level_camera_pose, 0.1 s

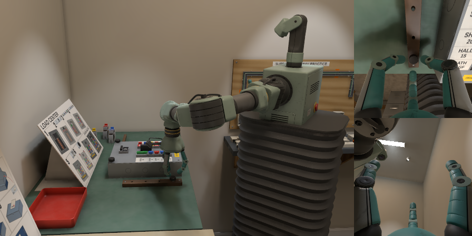R 457 259 1544, -8 -99 -13, -47 -8 88, 142, tips 0 -82 147, 71 41 147, -71 41 147. L -15 543 1095, 0 100 0, -55 0 83, 38, tips 0 27 146, 23 -14 146, -23 -14 146. Base. Camera 604, 0 29 96, 100 -1 0
R614565636492401487453492588142t500500500i500500500m500500500 L496636524500600500445500583038t500500500i500500500m500500500 B500500500

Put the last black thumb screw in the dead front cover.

R614565636492401487453493588142 L497639524500600500444500583038t500499500
